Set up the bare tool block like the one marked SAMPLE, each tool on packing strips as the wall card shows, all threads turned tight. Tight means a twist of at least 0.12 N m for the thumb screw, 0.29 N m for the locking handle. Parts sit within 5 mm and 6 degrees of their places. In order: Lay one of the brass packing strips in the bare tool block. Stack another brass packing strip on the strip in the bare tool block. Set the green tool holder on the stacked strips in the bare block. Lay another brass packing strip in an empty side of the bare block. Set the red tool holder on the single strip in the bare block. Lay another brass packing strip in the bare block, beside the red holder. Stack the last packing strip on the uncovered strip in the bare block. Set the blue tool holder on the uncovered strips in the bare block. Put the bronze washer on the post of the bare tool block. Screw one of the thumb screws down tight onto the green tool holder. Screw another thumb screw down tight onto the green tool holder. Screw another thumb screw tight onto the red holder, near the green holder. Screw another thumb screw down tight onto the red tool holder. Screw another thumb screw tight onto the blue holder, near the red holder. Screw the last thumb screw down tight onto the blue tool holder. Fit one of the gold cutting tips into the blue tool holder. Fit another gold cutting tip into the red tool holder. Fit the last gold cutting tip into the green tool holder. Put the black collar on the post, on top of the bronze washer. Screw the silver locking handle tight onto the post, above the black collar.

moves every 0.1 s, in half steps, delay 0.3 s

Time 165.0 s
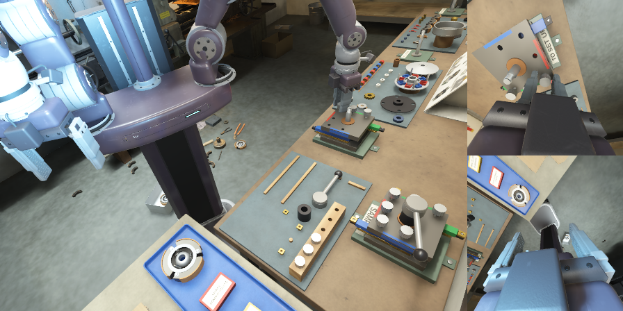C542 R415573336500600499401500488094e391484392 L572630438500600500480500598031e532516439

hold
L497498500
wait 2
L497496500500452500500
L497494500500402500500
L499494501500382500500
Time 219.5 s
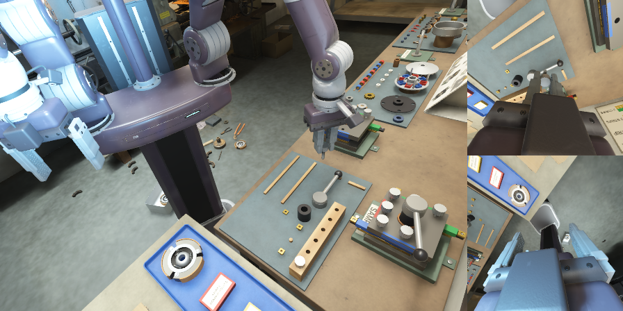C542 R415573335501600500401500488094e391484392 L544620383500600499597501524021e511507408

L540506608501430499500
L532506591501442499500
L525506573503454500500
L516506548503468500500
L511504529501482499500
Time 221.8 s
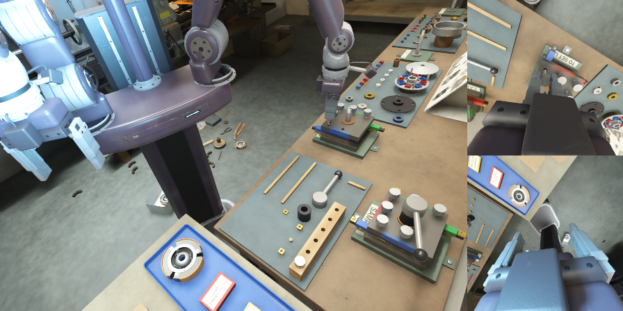C542 R415573336500600499401500488094e391484392 L558625422500600500543500590021e523508430

hold
hold
L497506500
L497516500
L499514499
L500508500500508500500
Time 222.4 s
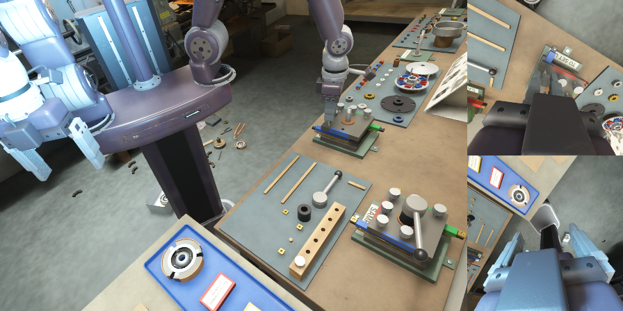C542 R415573336500600499401500488094e391484392 L558627422500600500543500590021e524509430

L499502501500550500500
L500500500499594499500
L500500500499616499500
L500500500497620500500
L500500500499620501500
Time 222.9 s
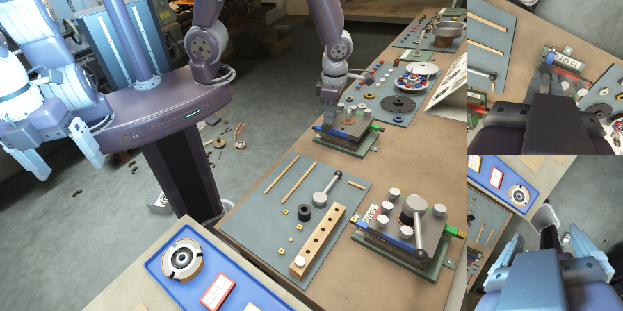C542 R415573336500600499401500488094e391484392 L558629422500600500556500583021e525511429

L499500501499620501500
L497500500499620501500
L497500500499620501500
L497500500499620501500
L497500500499620501500
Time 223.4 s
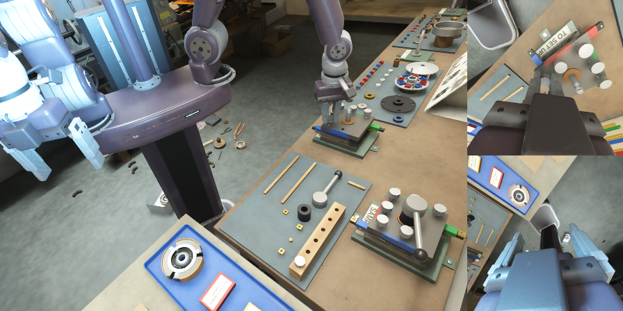C542 R415573336500600499401500488094e391484392 L558630422500600500599500487021e525511429

L497500500499622501500
L497500500499622501500
L497500500499620501500
L497500500499620501500
L499500501499620501500
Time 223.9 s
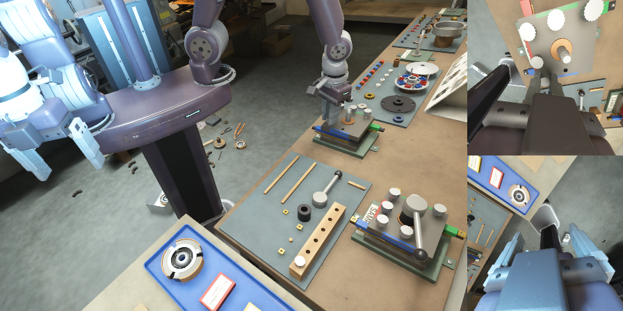C542 R415573336500600499401500488094e391484392 L558630422500600500520500402021e525511429

L499500501499620501500
L499500501500620500500
L499500501500620500500
L499500501499620501500
L499500501499622501500
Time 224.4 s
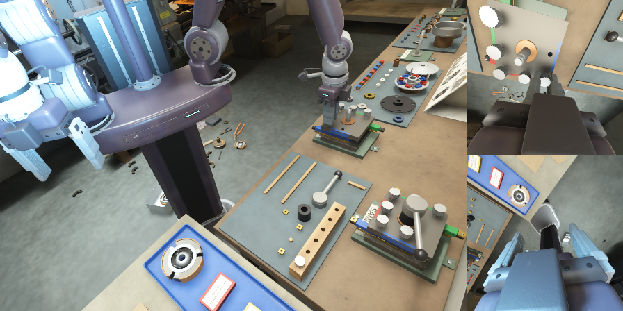C542 R415573335500600499401500488094e391484392 L558630422500600500428500430021e525511429

L499500501499622501500
L499500501499620501500
L499500501499620501500
L499500501500620500500
L499500501499620499500
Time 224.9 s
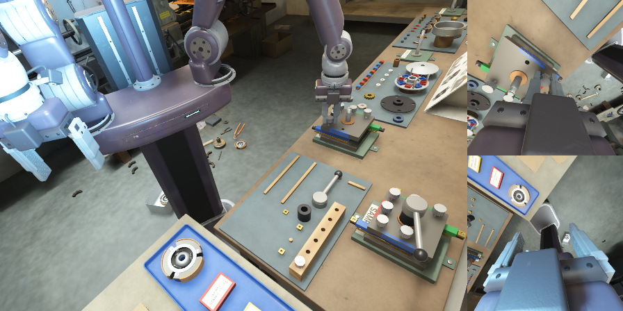C542 R415573336500600499401500488094e391484392 L558630422500600500406500535021e525511429

L499500501499612501510
L499500501500572500506
hold
hold
L499498501500500500500
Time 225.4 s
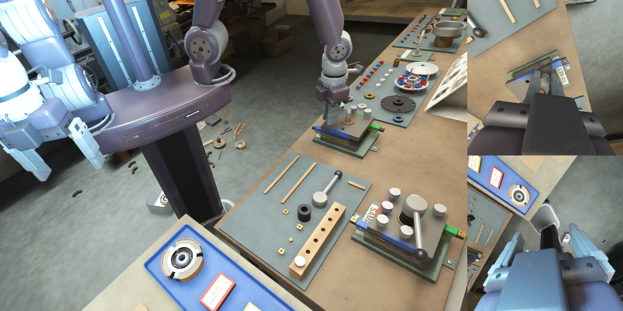C542 R415573336500600499401500488094e391484392 L558630422500600500488500599025e525511429

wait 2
L499498499
hold
L497498500500492500500
L497496500500450500500
L497496500500406500500
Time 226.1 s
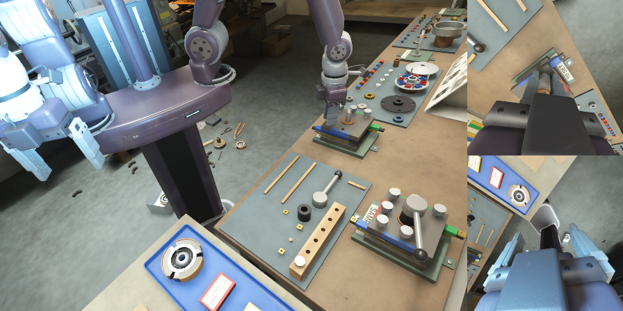C542 R415573336500600499401500488094e391484392 L558630422500600500500500600027e526512429

L499496501501384499500
L499498501501380499500
L497498500501380499500
L497498500500378500500
L500498500500378500500
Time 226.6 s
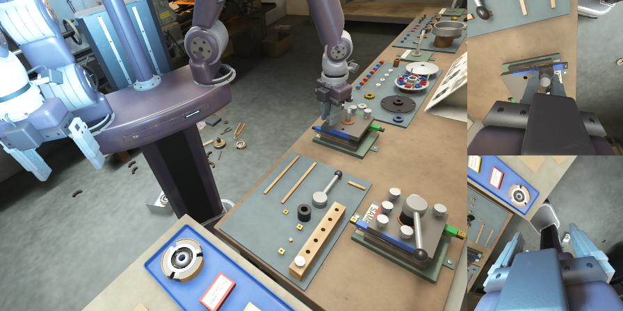C542 R415573336500600499401500488094e391484392 L558630422500600500445500584027e525511429

L500498500501380499500
L497498500501380499500
L497498500500380500500
L499498501500380500500
L499498501500380500500
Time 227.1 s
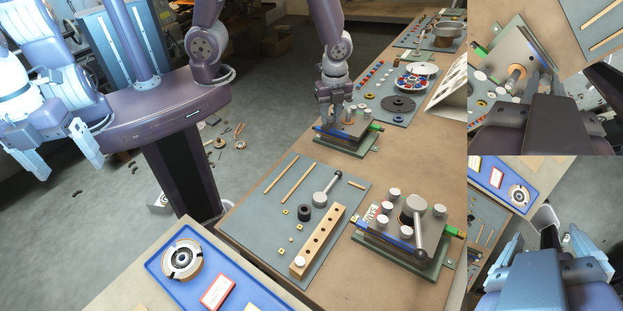C542 R415573336500600499401500488094e391484392 L558630422500600500401500486027e525511429

L497498500500380500500
L497498500500380500500
L499498501503380500500
L499498501503380500500
L499498499500380500500
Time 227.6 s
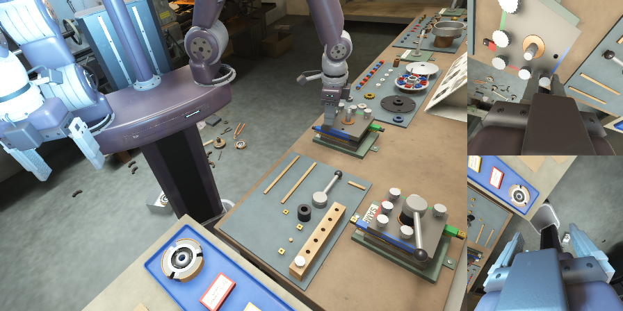C542 R415573336500600499401500488094e391484392 L558630422500600500469500405027e525511429

L497498500499378499500
L499498501501378499500
L499498501501380499500
L497498500501380499500
L497498500500380500500
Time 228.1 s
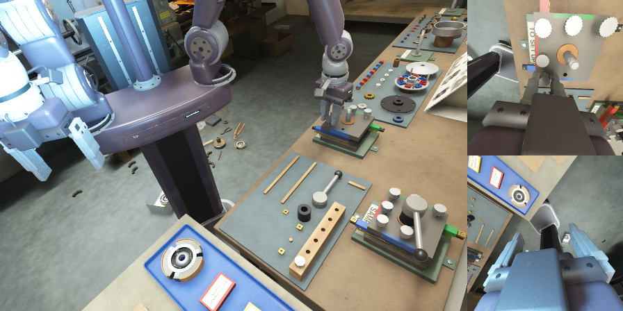C542 R415573336500600499401500488094e391484392 L558630422500600500572500431027e525511429

L499498501500380500500
L499498501501380499500
L499498501501380499500
L500498500501388499473
L500498500500428500500
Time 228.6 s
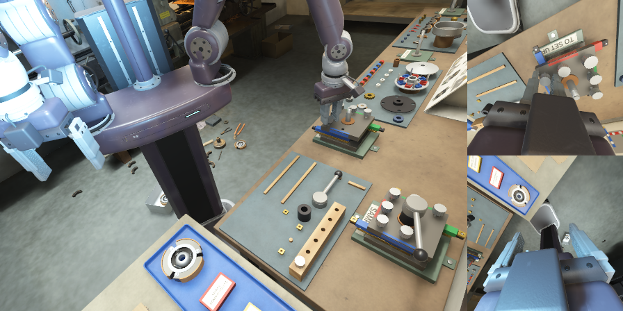C542 R415573336500600499401500488094e391484392 L558630422500600500594500535027e525511429

hold
hold
L499498501500508500500
L499498501500550500500
L499498501500596500500
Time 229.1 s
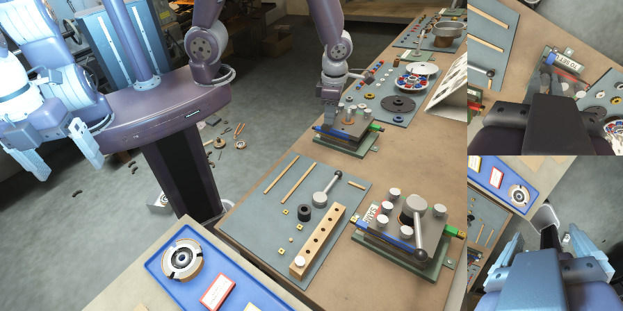C542 R415573336500600499401500488094e391484392 L558630422500600500543500590021e525511429

L499498501499616499500
L499498501497620500500
L499498501499620501500
L499498501499620501500
L499498501499620501500
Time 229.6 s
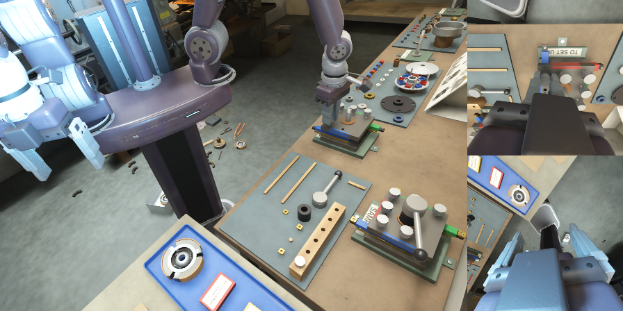C542 R415573336500600499401500488094e391484392 L558630422500600500586500552021e525511429

L499498501499620501500
L499498501499620501500
L499498501500620500500
L499498501500622500500
L499498501499622501500
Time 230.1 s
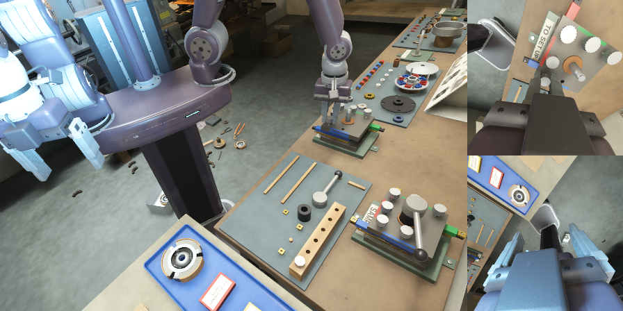C542 R415573335500600499401500488094e391484392 L558630422500600500584500445021e525511429

L499498501499620501500
L499498501500620500500
L499498501500620500500
L499498501499620501500
L499498501497622500500
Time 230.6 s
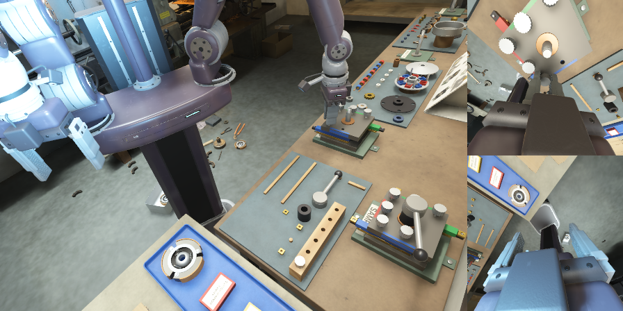C542 R415573335500600499401500488094e391484392 L558630422500600500487500401021e525511429

L499498501497622500500
L499498501500620500500
L499498501500620500500
L499500501499620501500
L499500501499620501500
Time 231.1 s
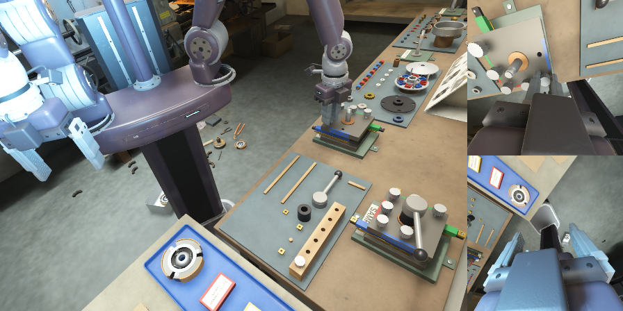C542 R415573335500600499401500488094e391484392 L558630422500600500405500469021e525511429

L499500501499620501500
L499500501500620500500
L499500501500620500500
L499500501499614501510
L499498501499572501505
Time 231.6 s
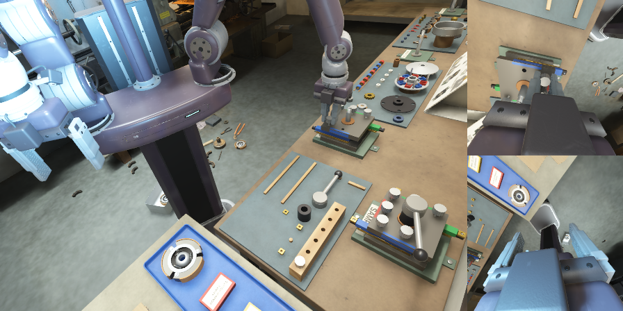C542 R415573336500600499401500488094e391484392 L558630422500600500430500572021e526512429

L499498501500526500500
hold
hold
hold
hold
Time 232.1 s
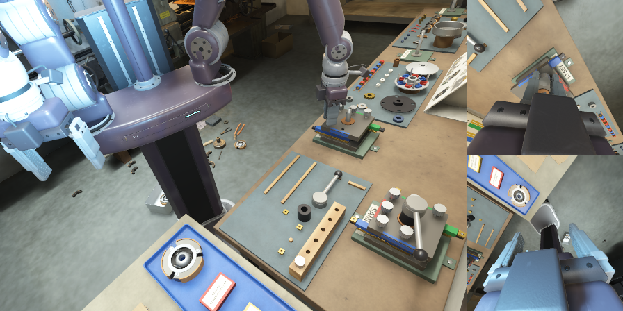C542 R415573336500600499401500488094e391484392 L558630422500600500500500600026e526511429

hold
L499498499500450500500
L499498499500400500500
L497498500501380499500
L497498500501380499500
L497498500501380499500
L499498501500380500500
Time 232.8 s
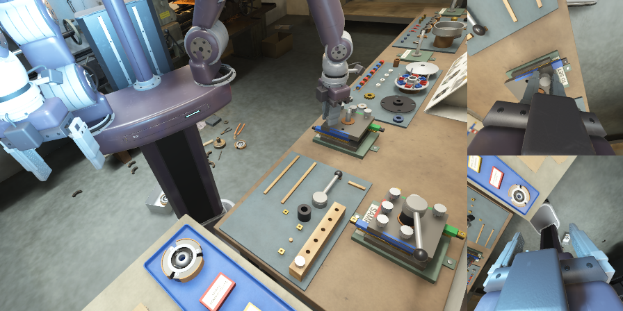C542 R415573336500600499401500488094e391484392 L558630422500600500465500594026e526512429

L499498501500380500500
L499498501501380499500
L497498500501380499500
L497498500500378500500
L497498500500378500500
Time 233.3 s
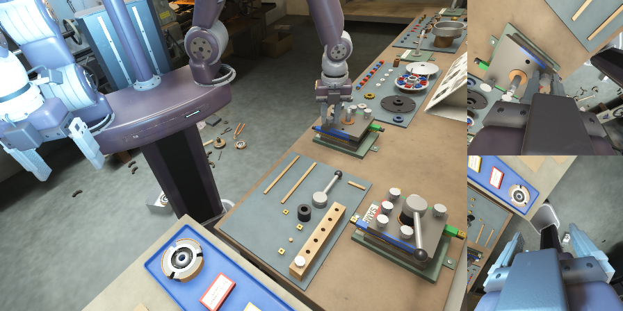C542 R415573336500600499401500488094e391484392 L558630422500600500400500509026e526511429

L499498501500380500500
L500498500500380500500
L500498500501380501500
L497498500501380501500
L497498500501380499500
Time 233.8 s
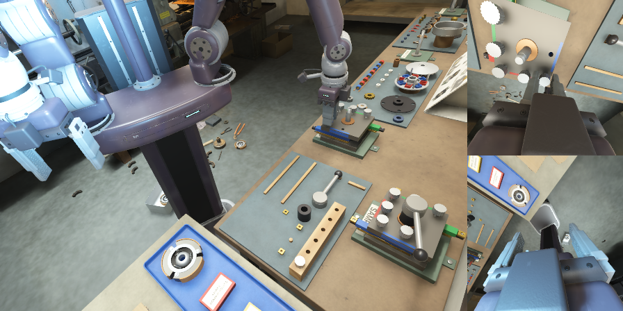C542 R415573336500600499401500488094e391484392 L558630422500600500449500414026e525511429

L497498500501380499500
L497498500501380499500
L499498501501380499500
L499498501500380500500
L499498501500380500500
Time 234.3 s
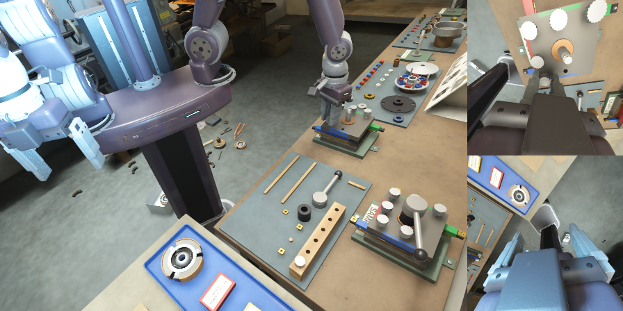C542 R415573336500600499401500488094e391484392 L558630422500600500555500417026e526511429

L499498501501378499500
L497498500501378499500
L497498500501380499500
L499498501501380499500
L500498500501388499474
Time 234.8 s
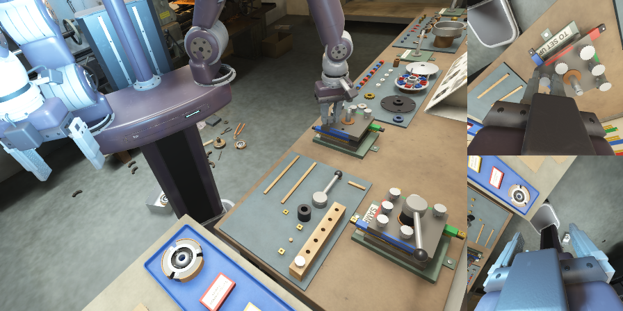C542 R415573336500600499401500488094e391484392 L558630422500600500599500514026e526511429

L500498500500430500500
L499498501500474500500
hold
L499498501500510500500
L499500501500552500500
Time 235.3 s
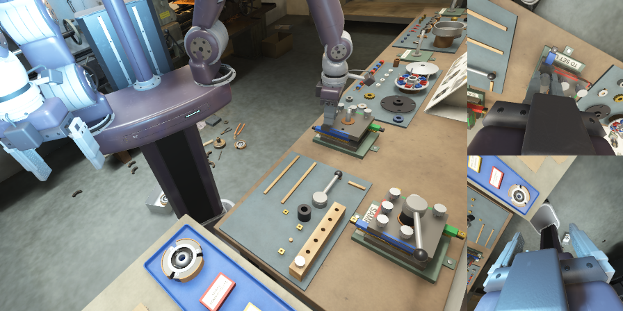C542 R415573336500600499401500488094e391484392 L558630422500600500545500590021e526512429

L499500501499594499500
L499500501499616499500
L499500501499620501500
L499500501499620501500
L499500501499620501500
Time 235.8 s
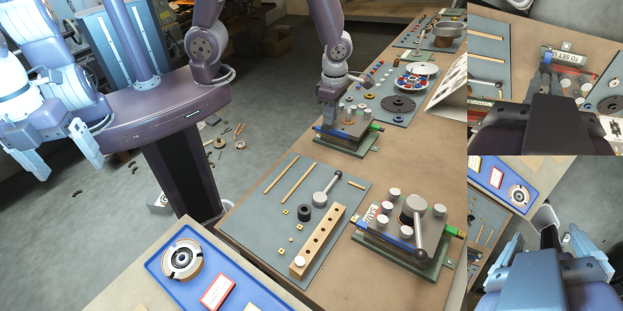C542 R415573336500600499401500488094e391484392 L558630422500600500572500570021e526511429

L499500501499620501500
L499500501499620501500
L499500501499620501500
L499500501500622500500
L499500501500622500500
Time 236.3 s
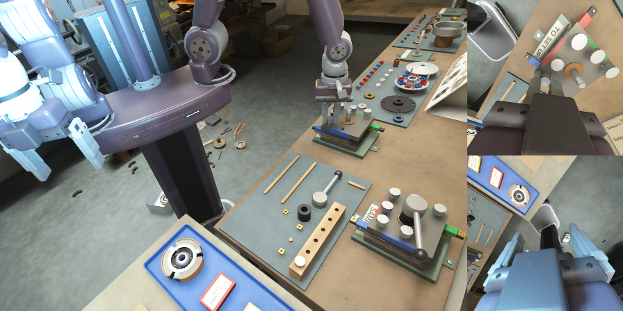C542 R415573336500600499401500488094e391484392 L558630422500600500594500466021e526512429

L499500501499620501500
L499500501499620501500
L499500501499620501500
L499500501500620500500
L499500501499620501500
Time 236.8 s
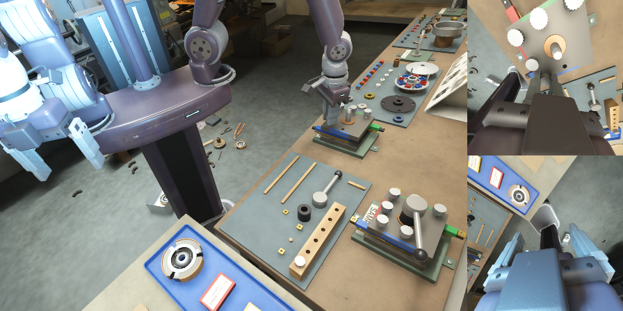C542 R415573336500600499401500488094e391484392 L558630422500600500499500400021e526512429

L499500501499622501500
L499500501497622500500
L499500501497620500500
L499500501500620500500
L499500501500620500500
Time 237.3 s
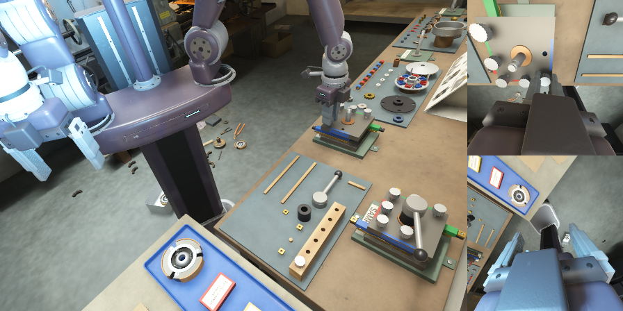C542 R415573336500600499401500488094e391484392 L558630422500600500414500448021e526512429

L499500501500620500500
L499500501500620500500
L499500501499622501500
L499500501499622501500
L499500501499612501510
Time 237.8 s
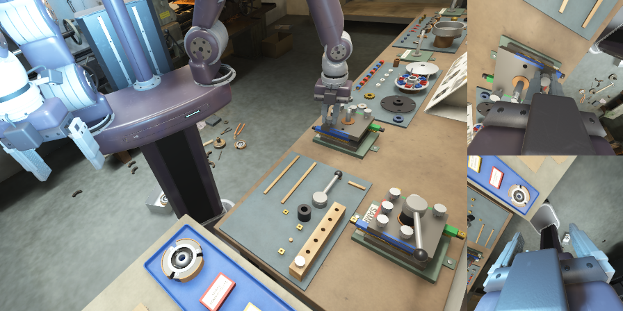C542 R415573336500600499401500488094e391484392 L558630422500600500416500554021e526512429

L499498501499570499506
L500498500499526499500
hold
hold
hold
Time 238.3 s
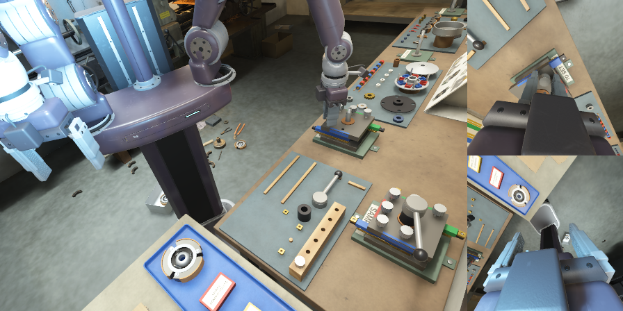C542 R415573336500600499401500488094e391484392 L558630422500600500498500600026e526512429

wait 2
L497498500500452500500
L497498500500406500500
L497498500501388499500
L497498500503386500500
L497498500501384501500
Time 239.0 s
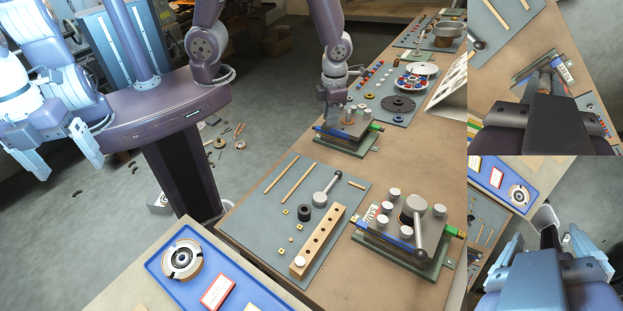C542 R415573336500600499401500488094e391484392 L558630422500600500486500599027e526512429

L499498501500384500500
L499498501501386499500
L499498501501386499500
L497498500501386499500
L497498500500386500500
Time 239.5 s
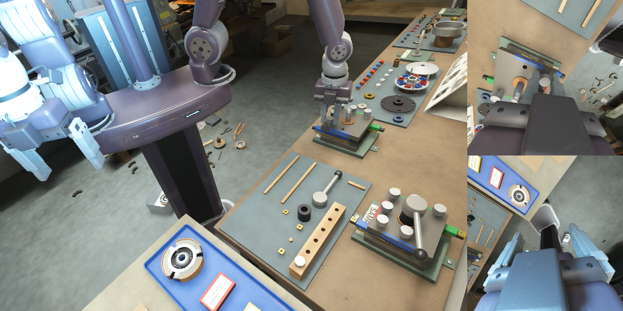C542 R415573336500600499401500488094e391484392 L558630422500600500407500536027e526512429

L499498501500386500500
L499498501500386500500
L497498500500386500500
L497498500500386500500
L499498501501386499500
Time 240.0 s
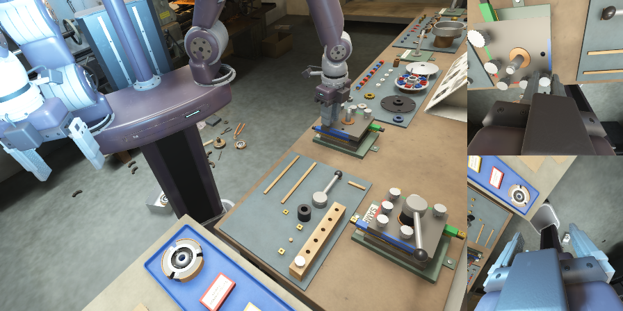C542 R415573336500600499401500488094e391484392 L558630422500600500423500436027e526512429

L499498501503394500474
L499498501500432500500
hold
L499500501500496500500
hold
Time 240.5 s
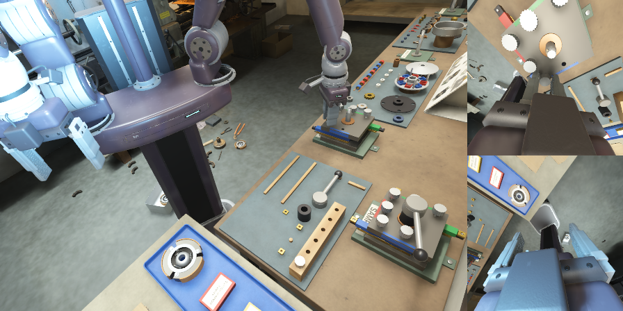C542 R415573336500600499401500488094e391484392 L558630422500600500516500401021e526512429

hold
L499500501500546500500
L499500501500590500500
L499500501499608501500
L499500501499608501500
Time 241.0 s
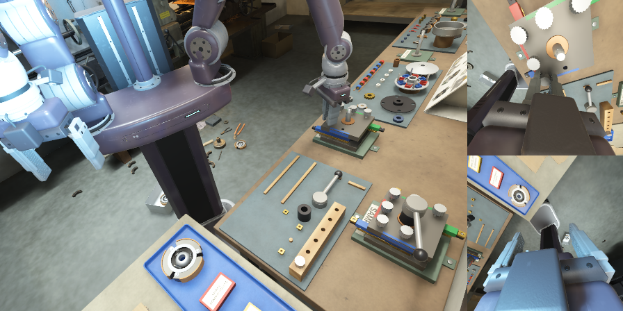C542 R415573336500600499401500488094e391484392 L558630422500600500527500404021e526512429

L499500501499608501500
L499500501500608500500
L499500501500608500500
L499500501499608501500
L499500501499608501500
